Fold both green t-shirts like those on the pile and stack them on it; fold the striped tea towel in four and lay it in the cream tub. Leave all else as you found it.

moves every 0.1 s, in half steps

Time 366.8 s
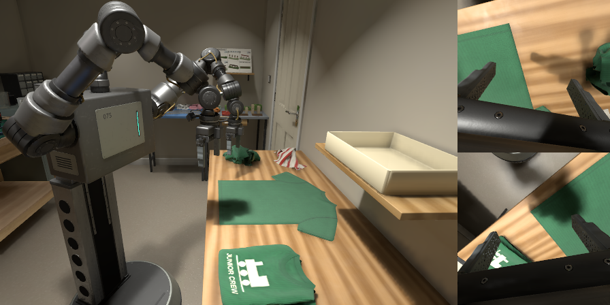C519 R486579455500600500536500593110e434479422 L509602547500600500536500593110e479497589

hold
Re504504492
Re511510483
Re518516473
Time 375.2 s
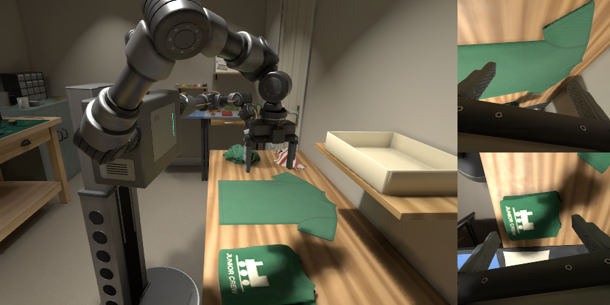C519 R529565407500600500597500523110e478480372 L546603550531581450592461495110e475553623

L541462410518564461500e580494462
L537458412520562461500e580482458
L533454418524562459500e579470456
L530452424526562459500e575464454
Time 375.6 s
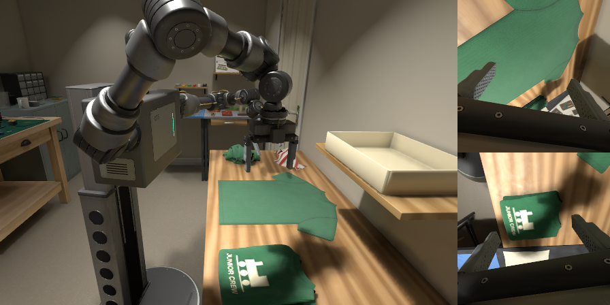C519 R530565407500600500597500523110e478480372 L552597535531580448573445459110e490551616

L528450431528560460500e565454454
L526446437530556462500e561442453
L523446445532552462500e553432453
L521446453532550464500e545434454
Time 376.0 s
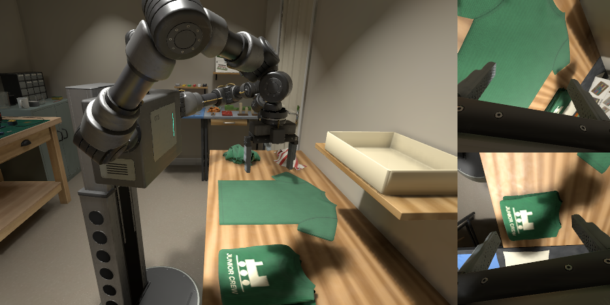C519 R530565407500600500597500523110e478480372 L557587523533581452536442427110e502541607

L520446461534546464500e537430456
L518448469534542466500e528428458
L515448475534538468500e520426459
L515450481532536472500e514432463
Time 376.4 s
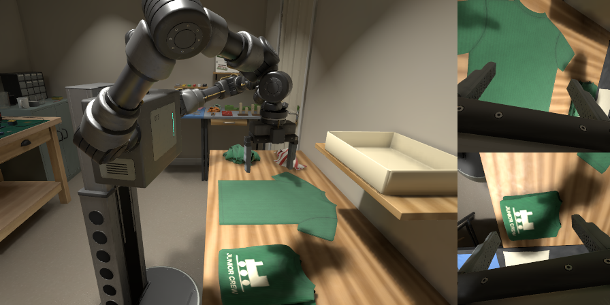C519 R529565407500600500597500523110e478480372 L561576516539583461497459409110e508527599

L515452485532532474500e508432466
L513454489529528476500e504436468
L510458493527524478500e500440470
L510460495525522479500e500450472
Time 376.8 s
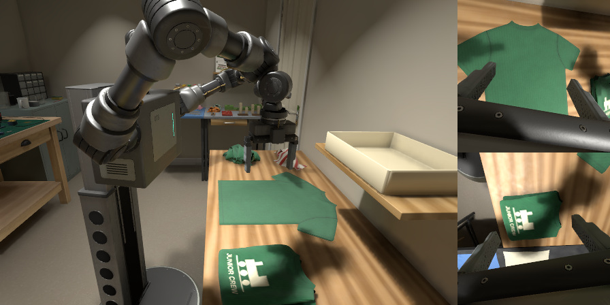C519 R529565407500600500597500523110e478480372 L563568514546583469475479406110e509515592

L510466499523518483500e497456478
L508470500519516485500e495462482
L506476500517512489500e495468486
L504480500513510491500e495476488
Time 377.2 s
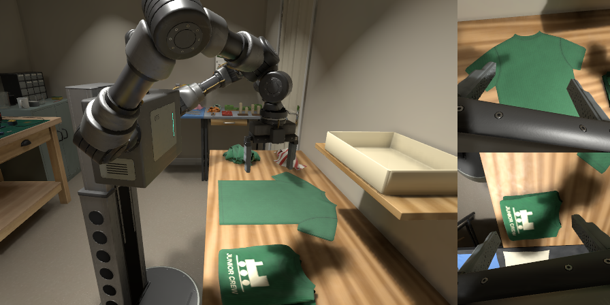C519 R529565407500600500597500523110e478480372 L565562514551582474464493407110e508508589

L502486500508506494500e497484490
hold
L500496500502500498500
hold
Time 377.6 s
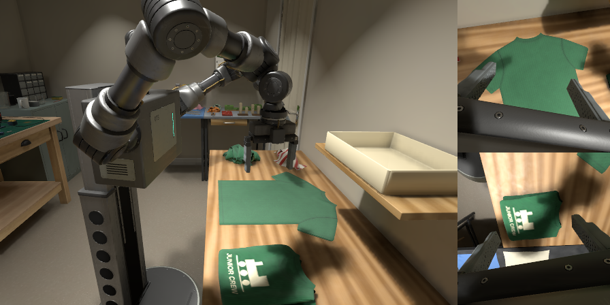C519 R529565407500600500597500523110e478480372 L565561514552582476462497407110e507506587

hold
R498502502500502500495 L498504498500500500494
R489512509500514500500 L499528486500502500500
R479524517500526500490 L498554472500502498487
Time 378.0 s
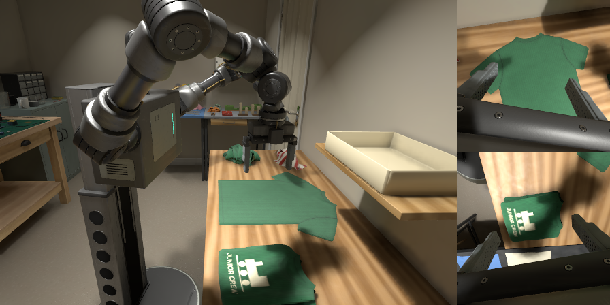C519 R528566409500600500598500518104e478481372 L565564513552582476462497408098e508506587

R475534523500536500500 L498570462500504498500
R473536524500538500495 L498570458498504498494
R472538526500538500500 L498570456498504498500
R472538528500538500494 L498568458498502496493
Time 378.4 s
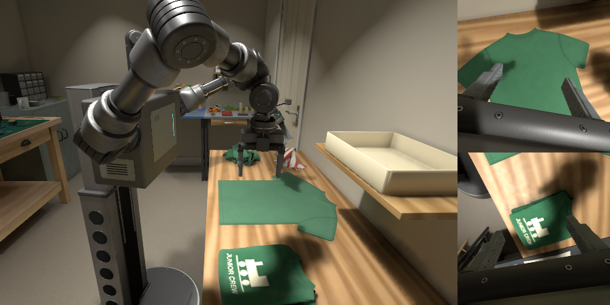C519 R523573413500600500600500494089e480484370 L565577505553581474460497409085e514512582

R472538528500538500500 L498566456500504496500e534528460
R472540528500538500495 L501564452500504496494e532524460
R474542529502538500500 L501562450e532526458
R474544529502538500495 L501560450498502498493
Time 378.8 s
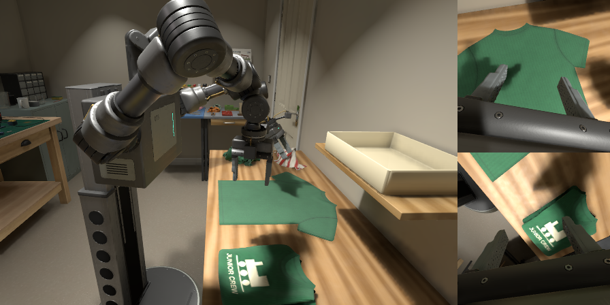C519 R518581419500600500595500469079e484488370 L565589496554580473458498409072e521518574

R476542531500538500500 L503558450498504498500
R476544533500538500495 L503558446498504496494
R476544533500536500500 L503554446500504496500
R476546533500536500495 L501552446500504496494
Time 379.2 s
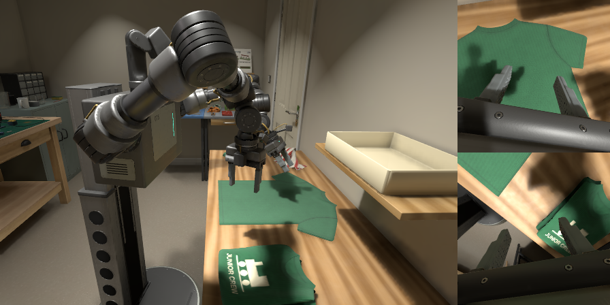C519 R514589425500600500585500447069e490493372 L565600486555579472456499410059e527525566

R476548533500538500500e530524528 L501550442
R478548533500538500496e530524530 L503550444498502498497
R478552537500538500500e532528534 L507548440498502498500
R478554541500538500495 L514548437500502498497
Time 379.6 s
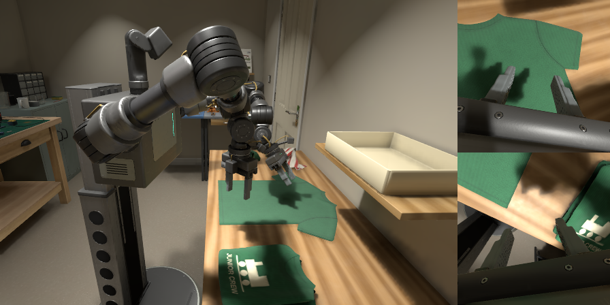C519 R510599431500600500569500428060e496497378 L566609475556578470454499411053e531532555

R476560543500538500500 L522544431500502498500
R478560543500538500496 L528544427500502498497
R478562543502538500500 L532542428
R480560543502538500496 L534540428500502498496e506534430
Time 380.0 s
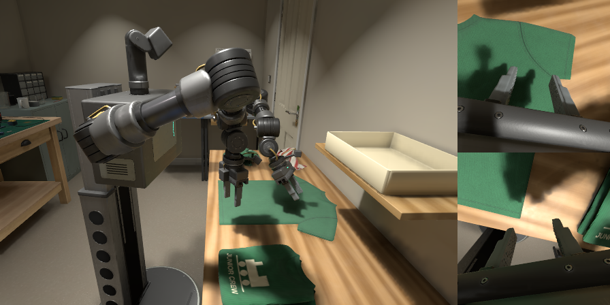C519 R506610439500600500550500413052e503506387 L572617462556577470453500412046e534539542

R482558539500538500500 L536536432e502528432
R484556535500538500496 L536532434500502498500e500526434
R486550531500534498500 L533528440
R486544527500528498500 L531526444498502498497
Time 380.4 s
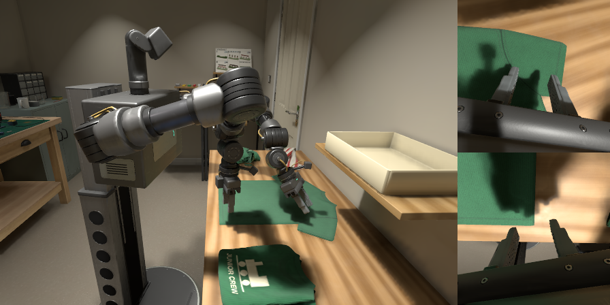C519 R503620446500600500528500404048e508515395 L578624450556577470452500412043e534545530

R489540523500524500500 L529524448
R491538522500520500495 L529522452
R491536520500518500500 L529518456500500500500
R491532518500518500497 L528518458500500500497
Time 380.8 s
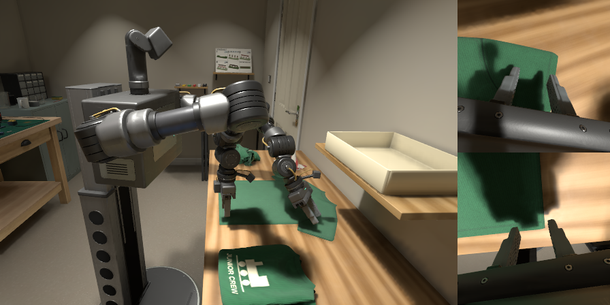C519 R501627449500600500516500401043e511522401 L583627442556577469452500412043e533549520

R495530514500518500500e507522520 L528514462
R495526510500516500500 L528512466
R498516506500510500500 L517508479
hold
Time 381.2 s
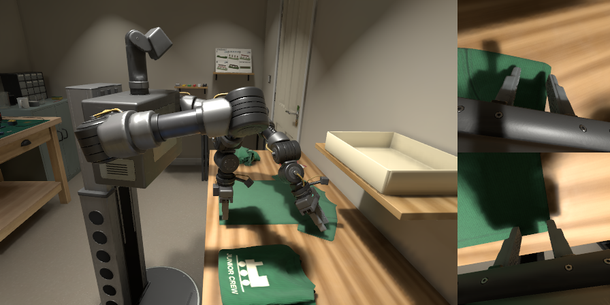C519 R500632452500600500506500400040e512526404 L588630435556577469452500412040e531553512

L500498498
L500498500
hold
R500502500 L500502500
R500504500 L500504500
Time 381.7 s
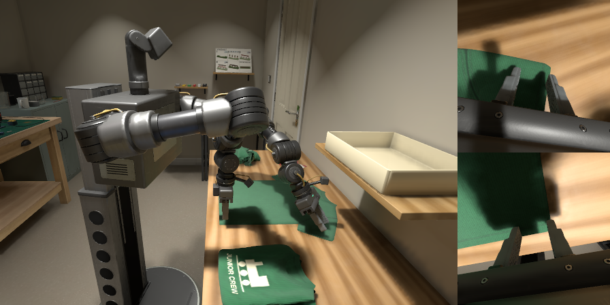C519 R500632452500600500506500400040e512526404 L588630435556577469452500412040e531553511

R500508500 L500506500
R500508500 L500506500
R500508500 L500508500
R498508500 L500508500
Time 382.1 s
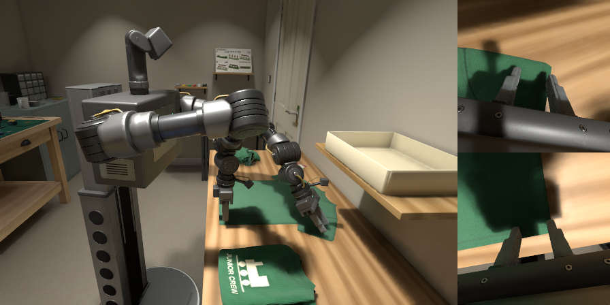C519 R500633452500600500506500400040e512527404 L588631435556577469452500412040e530554511

R498508500 L500508500
R500508500 L498508500
R500506500 L500508500
R500508500 L500508500
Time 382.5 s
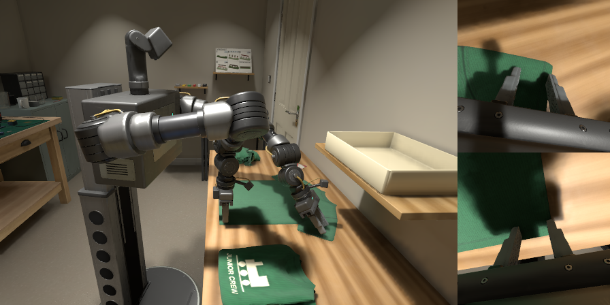C519 R500635452500600500506500400040e513528404 L588633435556577469452500412040e530555511

R500508500 L500508500
R500508500 L498508500
R500506500 L500508500
R500508500 L500508500
